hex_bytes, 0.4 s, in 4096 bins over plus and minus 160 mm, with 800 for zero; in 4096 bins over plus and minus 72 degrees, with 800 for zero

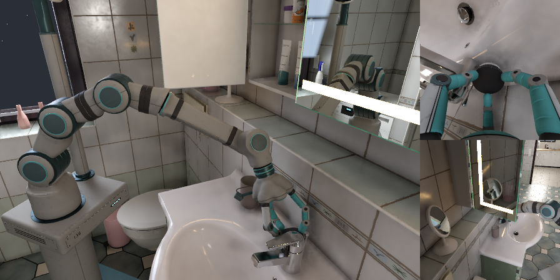R 223 581 618, 35 87 -34, 65 3 76, 60, tips 0 -40 178, 31 20 175, -40 16 178. Camera 1500, -1 41 91, 100 2 0

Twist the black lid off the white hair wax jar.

8557DC660800800800C18800800800800800800800800800
